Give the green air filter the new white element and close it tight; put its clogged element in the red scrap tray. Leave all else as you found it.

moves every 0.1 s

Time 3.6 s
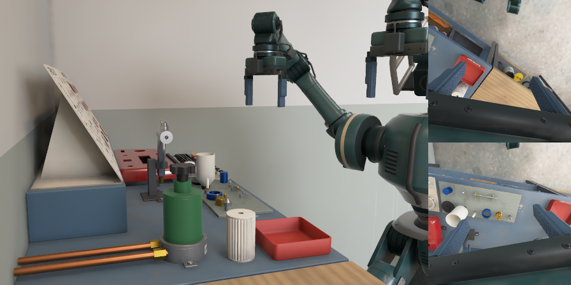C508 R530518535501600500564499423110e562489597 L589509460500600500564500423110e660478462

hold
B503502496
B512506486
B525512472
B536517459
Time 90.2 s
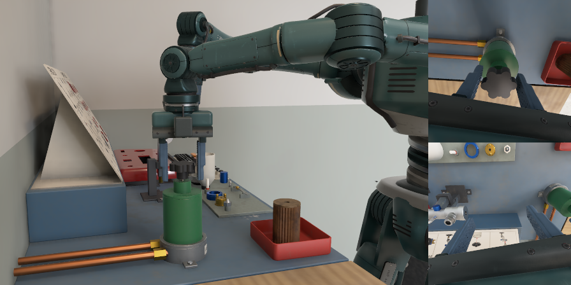C508 R478521505491600495550501414088e521482572 L481547446500600501597500524056e550484415

L500500500500447500500
L500500500500447500500
L500500501500448500500
L500500501500448500500
L499500500500447500500
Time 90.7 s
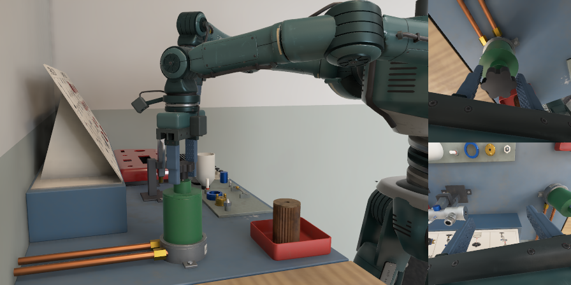C508 R478521505491600495550501414088e521482572 L481547446500600501532499595056e550483415

L500500499500447500500e500493502
L500500500500447500500
L500500500500447500500
L500500500500448500500
L500499500500447499500
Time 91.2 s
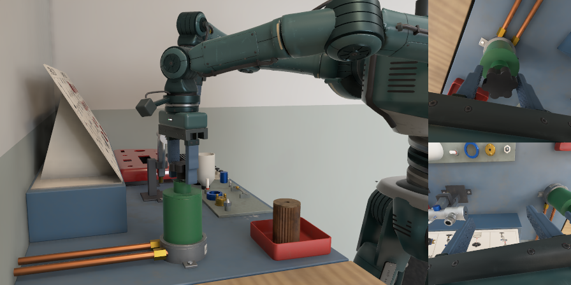C508 R478521505491600496550501414088e521482572 L481547446500600501437499577056e550481416

L500500500500447499500
L500500500500447500500
L500500500500447500500
L500500500500447500500
L500500500500448500500
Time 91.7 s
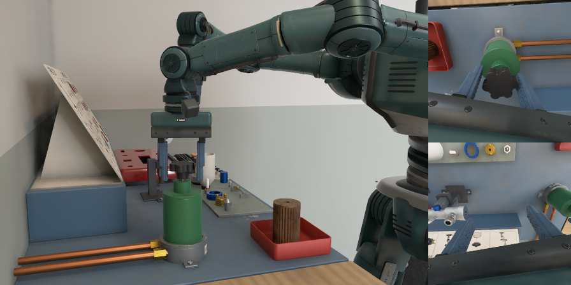C508 R478521505491600496550501414088e521482572 L481547446500600501400500497056e550479417

L500500500500448500500
L500499500500447500500
L500500500500451500500
L500500501500470499500
L500500500500489499500
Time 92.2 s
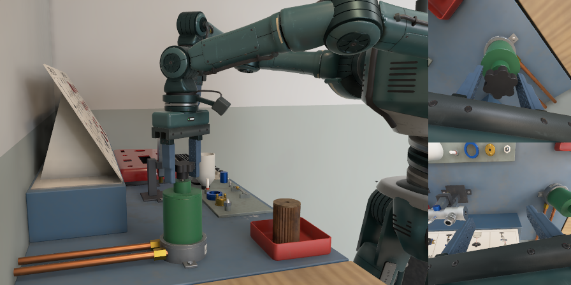C508 R478521505491600496550501414088e521482572 L481547446500600501437500422056e550478418

L500500500500498500500
L500500499500500500481
hold
hold
hold
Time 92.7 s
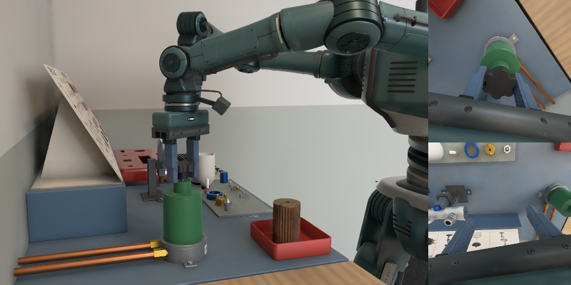C508 R478521505491600496550501414088e521482572 L481547445500600501438500421045e550478418

hold
hold
L500501500500523500490
L500501500500547500500
L500501500500554500500e501502498
L500501501500554500500
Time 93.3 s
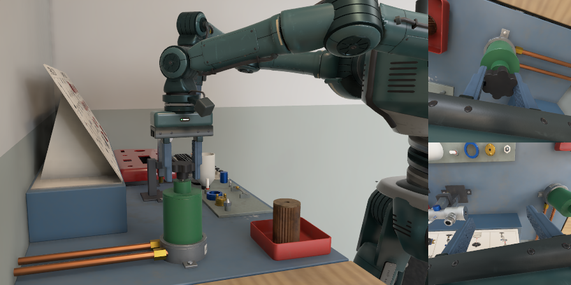C508 R478521505491600495550501414088e521482572 L481547445500600500403500475044e550478418

L500501501500555500500
L501501501500555500500
L501501501500555500500
L501501501500555500500
L501501501500555500500
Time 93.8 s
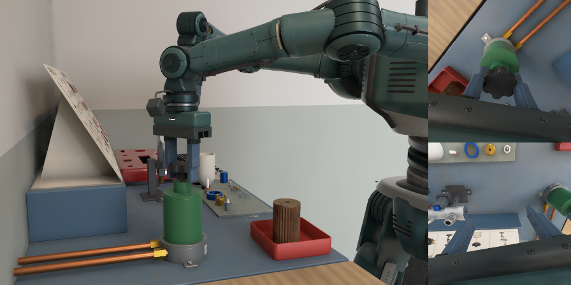C508 R478521505491600496550501414088e521482572 L481547445500600500423500564044e550481416

L501501501500554500500
L501501501500554500500
L501501501500555500500
L501501500500555499500
L501501500500555499500
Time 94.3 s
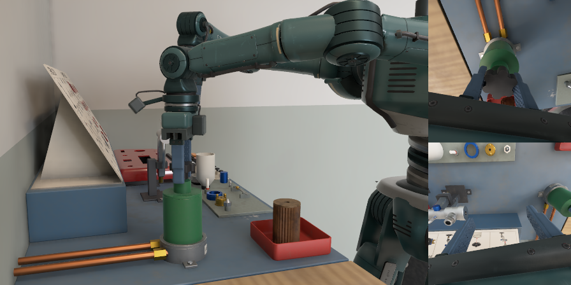C508 R478521505491600495550501414088e521482572 L481547446500600500526500597044e550483416

L501501500500555500500
L501501500500555500500
L501501500500555499500e500501501
L501501500500555499500
L501501500500555500500
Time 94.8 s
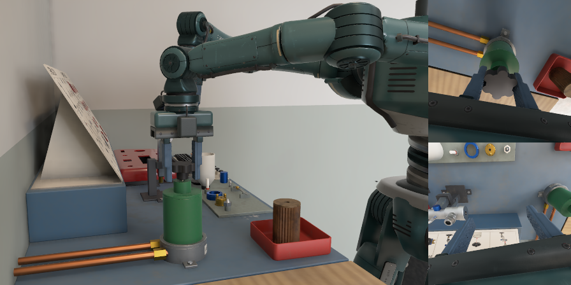C508 R478521505491600495550501414088e521482572 L481547446500600501597500526044e550484415

L501501500500554500500
L501501500500554499500
L501501500500555500500
L501501500500555500500
L501501500500553500500
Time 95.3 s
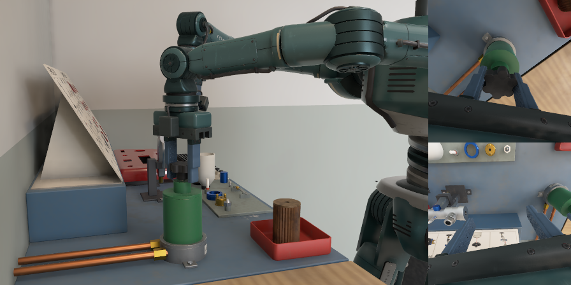C508 R478521505491600495550501414088e521482572 L481547446500600501572501430044e550485414

L501501500500542500500
L501501500500529500500
L501501500500518500500
L501501500500510500512
L501501500500504500500
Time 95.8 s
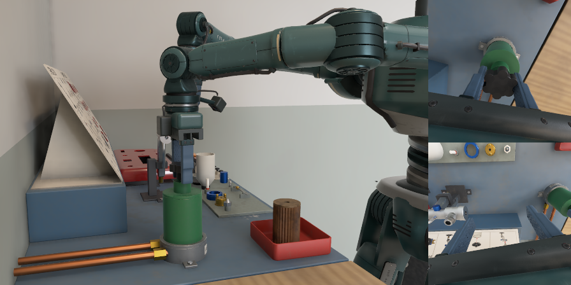C508 R478521505491600495550501414088e521482572 L481547446500600501537501407049e550486414

hold
hold
L499500500500496500500
L499500500500478500500
L500500500500458500500
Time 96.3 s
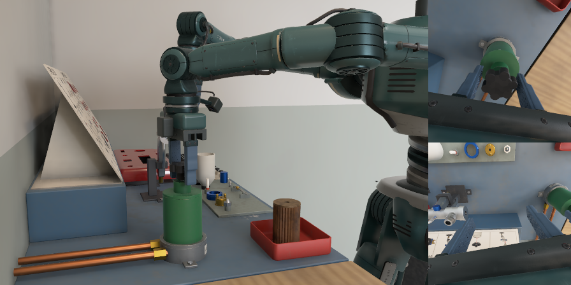C508 R478521505491600495550501414088e521482572 L481547446500600501550501413056e550486414

L500499500500449500500
L500499500500447500500e499495502
L500500500500447500500
L500500500500447500500
L500500500500447500500
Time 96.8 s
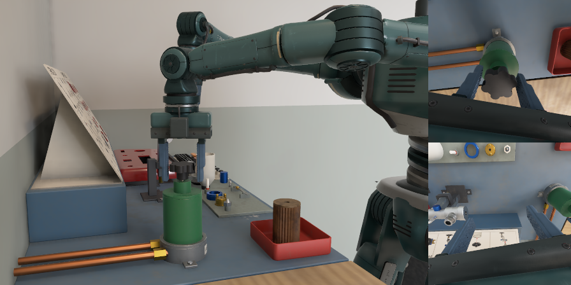C508 R478521505491600495550501414088e521482572 L481547445500600501600500504056e550485415

L500500500500447500500
L500500500500447500500
L500500500500448500500
L500500500500448500500
L500500501500447500500e500493503
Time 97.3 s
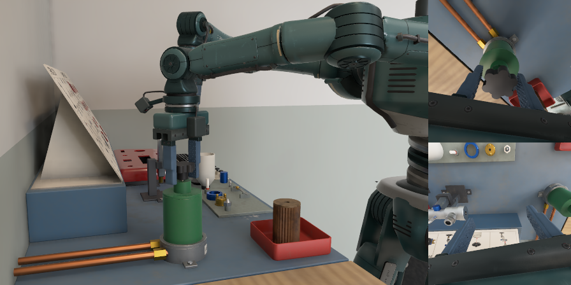C508 R478521505491600496550501414088e521482572 L481547446500600501550499587056e550484415

L500500501500447500500
L500499500500447500500
L500500500500447500500
L500500500500447500500
L500500500500448500500
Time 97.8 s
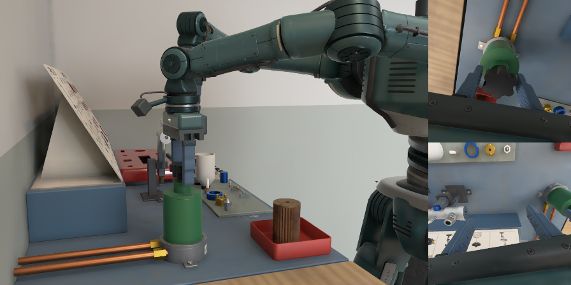C508 R478521505491600496550501414088e521482572 L481547446500600501453499588056e550481416

L500500500500448500500
L500500500500447500500
L500500500500447499500
L500500500500447499500
L500500500500447500500
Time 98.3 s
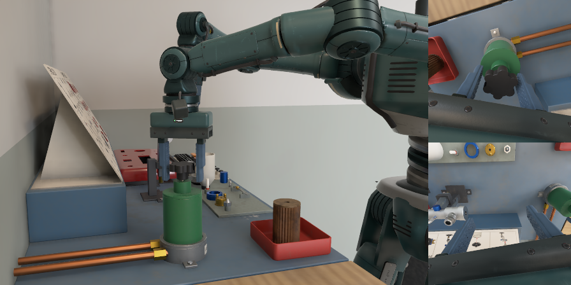C508 R478521505491600495550501414088e521482572 L481547446500600501400500508056e550480417

L500500500500447500500
L500500499500447500500
L500499500500448500500
L500500500500451500500
L500500501500469500500
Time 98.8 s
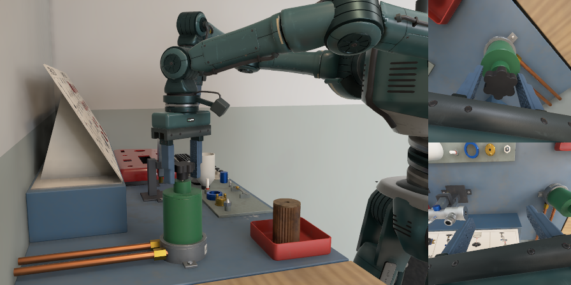C508 R478521505491600496550501414088e521482572 L481547446500600501435500424056e550478417

L500500500
hold
L500500500500500500481
L500500500
hold
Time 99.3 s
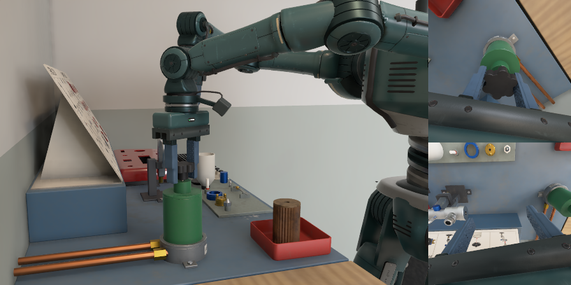C508 R478521505491600496550501414088e521482572 L481547445500600500438500421045e550478418

hold
hold
hold
L500500500500524500490
L500500500500547500500
L501500500500554500500
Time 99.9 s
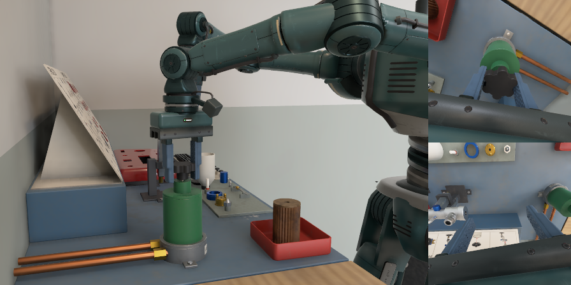C508 R478521505491600496550501414088e521482572 L481547445499600501410500456044e550479417

L501500500500554500500e499501499
L501500501500554500500
L501500501500555500500
L501500501500555500500
L501500500500554500500
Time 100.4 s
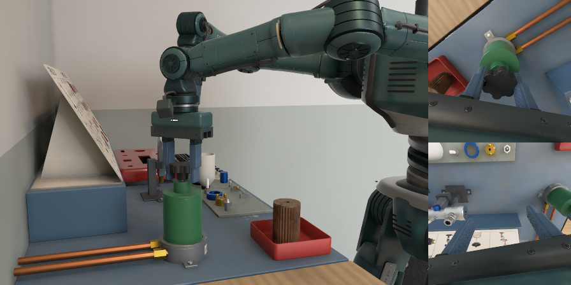C508 R478521505491600496550501414088e521482572 L481547445500600501417499555044e550480416

L501500500500555500500
L501500500500555500500
L501501500500555500500
L501501500500554500500
L501501500500554500500
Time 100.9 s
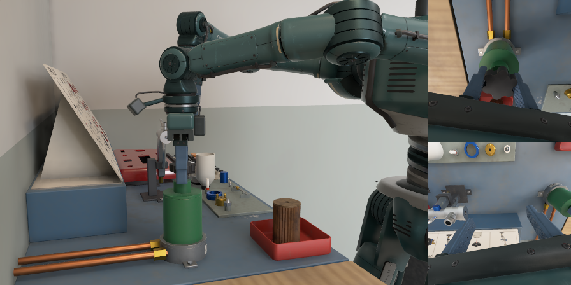C508 R478521505491600495550501414088e521482572 L481547446500600501505499600044e550482416

L501501500500555500500
L501501500500555500500
L501501500500555500500
L501501500500555500500
L501501500500555500500
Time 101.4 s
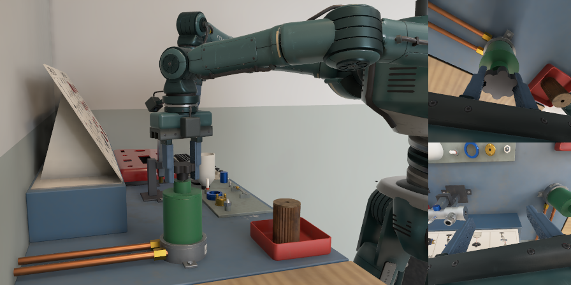C508 R478521505491600495550501414088e521482572 L481547446500600500589500545044e550484415

L501501500500554500500
L501501500500554500500
L501501500500555500500
L501501500500555500500e499500500
L501501500500555500500
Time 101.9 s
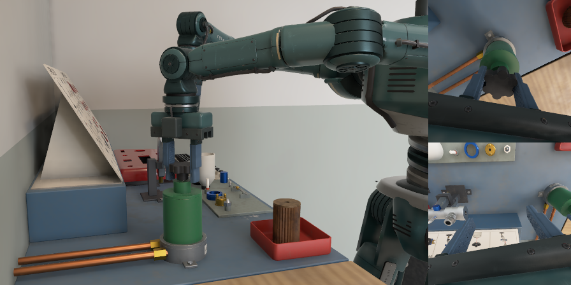C508 R478521505491600495550501414088e521482572 L481547446500600500584500446044e550485415

L501501500500553500500
L501501500500542500500
L501501500500530500500
L501501500500518500500
L501501500500509500512
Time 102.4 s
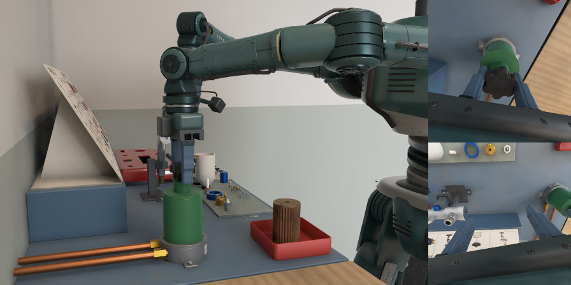C508 R478521505491600496550501414088e521482572 L481547445500600500539500408045e550486414

L501501500500504500500
L500500500
hold
L500500500500496500500
L500500500500478500500
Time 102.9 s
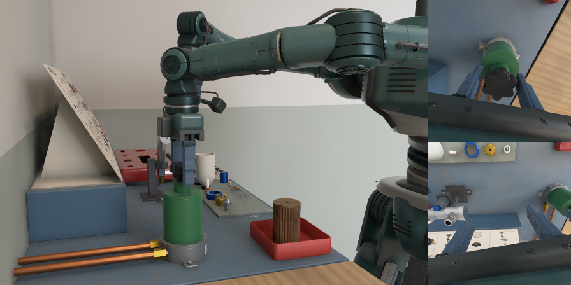C508 R478521505491600495550501414088e521482572 L481547446500600500543500410056e550486414

L500500500500458500500
L500500500500448500500
L500500500500447500500
L499500500500447500500
L499500500500447500500e501495502
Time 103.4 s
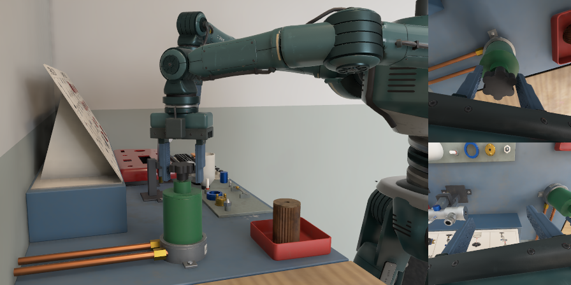C508 R478521505491600496550501414088e521482572 L481547446500600500599500485056e550486415

L500500500500448500500
L500499500500448500500
L500500500500447500500
L500500500500447500500
L500500500500447500500
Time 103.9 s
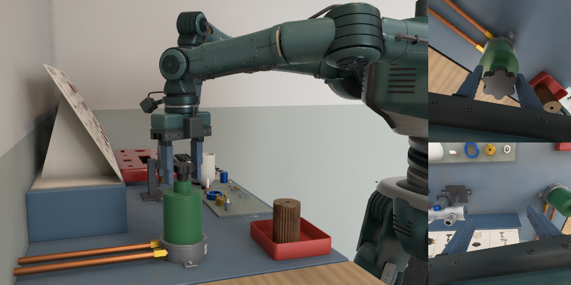C508 R478521505491600495550501414088e521482572 L481547446500600501566499575056e550484415

L500500500500447500500
L500500500500447500500
L500499500499447500500
L500500500499447500500
L500500500500448500500
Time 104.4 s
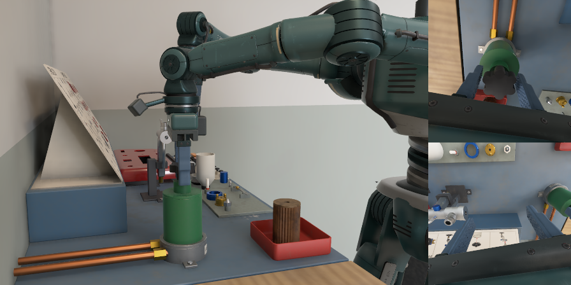C508 R478521505491600495550501414088e521482572 L481547446500600500472500596056e550483416

L500500500500448500500e501495501
L500500500500447500500
L500500500500447500500
L500500500500447500500
L500500500500447500500
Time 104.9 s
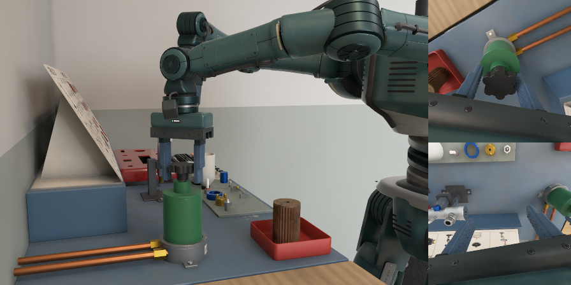C508 R478521505491600496550501414088e521482572 L481547446500600501404500528056e550481416

L500500500500447500500
L500500500500447500500
L500500500500448500500e501492504
L500500500500448500500
L500499500500451500500
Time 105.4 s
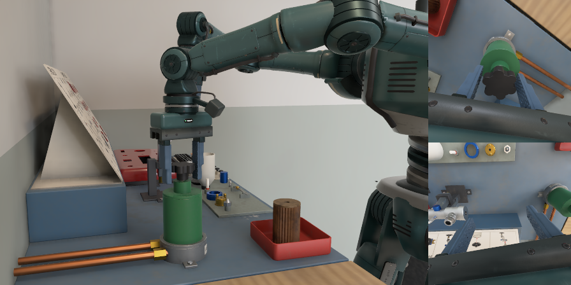C508 R478521505491600496550501414088e521482572 L481547446499600500419500442056e550478418

L501500500500469499500
hold
L500500500500499500500
L500500500500500500481
hold
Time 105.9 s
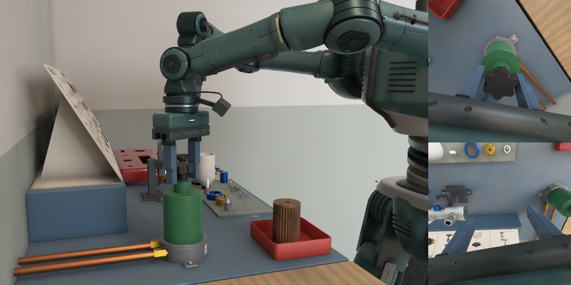C508 R478521505491600495550501414088e521482572 L481547446500600500438500422051e550477418

hold
hold
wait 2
L500500501500523500490
L500500501500546500500
L500500501500554500500
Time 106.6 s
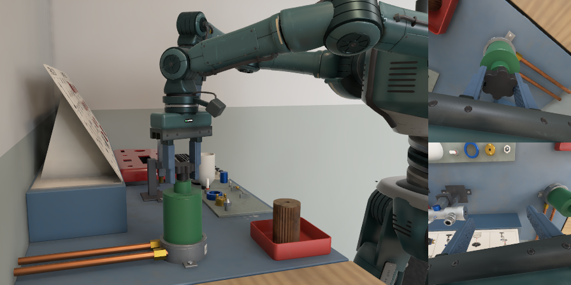C508 R478521505491600496550501414088e521482572 L481547445500600500415500447044e550478418

L500500501500555500500
L500500501500555500500
L501500501501555500500
L501500501500555500500
L501500501500555500500
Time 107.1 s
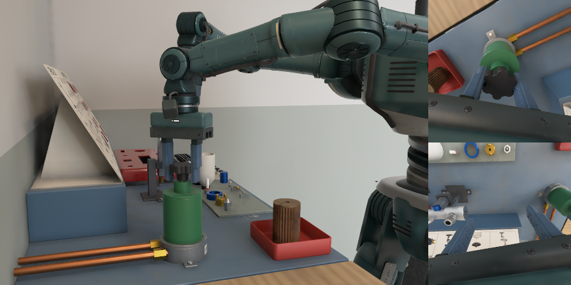C508 R478521505491600496550501414088e521482572 L481547445500600500407500537044e550480416

L501500501500555500500
L501500501500555500500
L501500501500555500500
L501500501500555499500
L501500500500555499500
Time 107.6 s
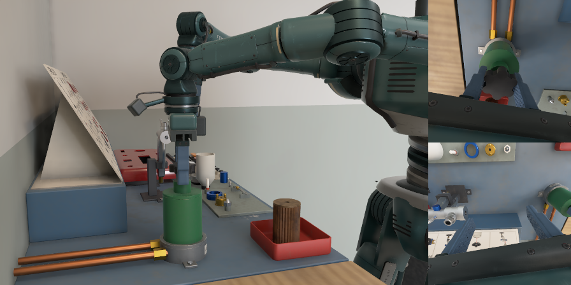C508 R478521505491600496550501414088e521482572 L481547445500600500485499599044e550483416

L501501500500555500500
L501501500500554500500
L501501500500555500500
L501501500500555500500
L501501500500554500500
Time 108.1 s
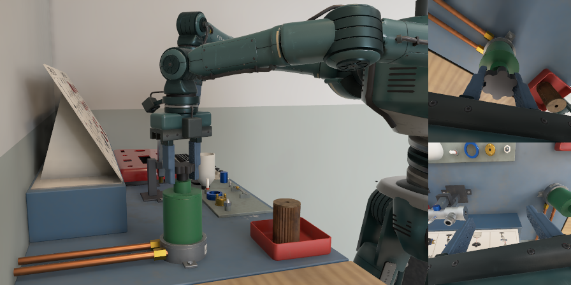C508 R478521505491600495550501414088e521482572 L481547446500600501584500554044e550485415

L501501500500554500500
L501501500500555500500
L501501500500555500500
L501501500500555500500e501499499
L501501500500555500500
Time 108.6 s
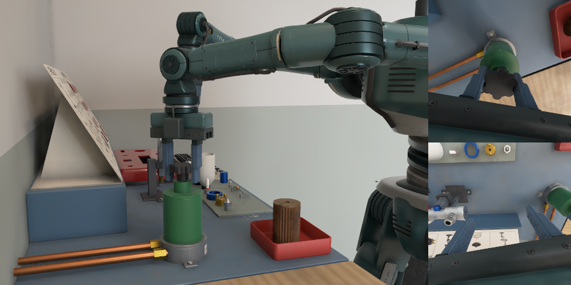C508 R478521505491600495550501414088e521482572 L481547446500600501594501465044e550485415

L501501500500553500500
L500501500500542500500
L500501500500529500500
L500501500500518500500
L500501500500510500512
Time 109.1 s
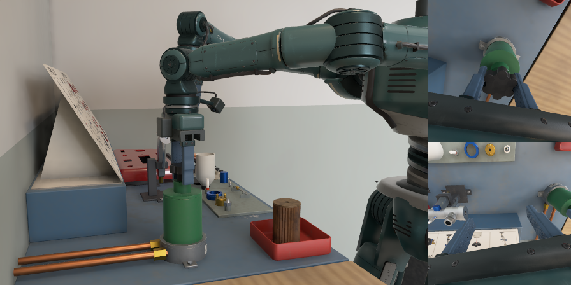C508 R478521505491600495550501414088e521482572 L481547446500600501542501409044e550486415

hold
L500501500500501500500
hold
L500499500500496500500
L500499500500478500500
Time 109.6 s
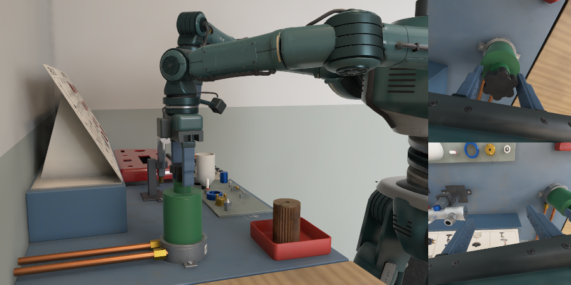C508 R478521505491600496550501414088e521482572 L481548446500600501537501407056e550486415

L500500500500458500500
L500500500500449500500
L500500500500447500500
L500500500500447500500
L500500500500447500500
